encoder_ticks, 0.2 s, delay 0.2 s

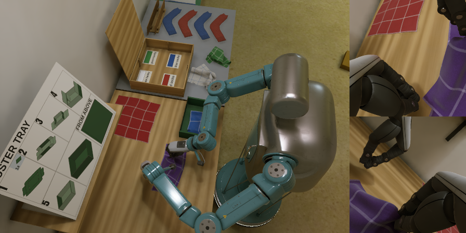R joints 72 -8 -87 87 12 -92 84, 498 140 83, 23 2 -97, 97 9 23, 0, tips 15 38 126, 21 50 126, 5 49 125. L joints 71 48 -64 88 72 -69 -3, 563 262 68, -18 14 -97, -77 60 22, 0, tips 14 -42 124, 22 -51 126, 4 -54 125. Torso joints 252. Base. Camera 358 618 1256, 13 -50 -85, -97 -25 0
2872,1953,1062,3040,2182,1000,3007,0,15,38,126,21,50,126,5,49,125,2859,2593,1325,3047,2870,1260,2013,0,14,-42,124,22,-51,126,4,-54,125,252,0,0,2048

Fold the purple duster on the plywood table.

2913,1953,1061,3071,2277,982,3012,0,19,72,110,19,29,116,5,41,120,2840,2565,1327,2987,2922,1302,1839,0,14,-45,123,21,-48,125,4,-54,125,252,0,0,2048
